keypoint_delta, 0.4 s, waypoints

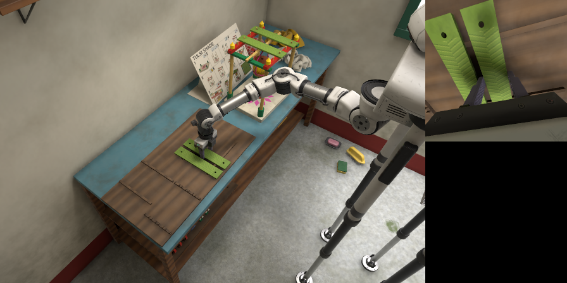R -39 1155 914, 0 100 0, 60 1 80, 50. Base. Camera 1189, -1 76 65, 100 1 0

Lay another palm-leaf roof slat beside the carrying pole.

R500479502509500510495499491 B500500500
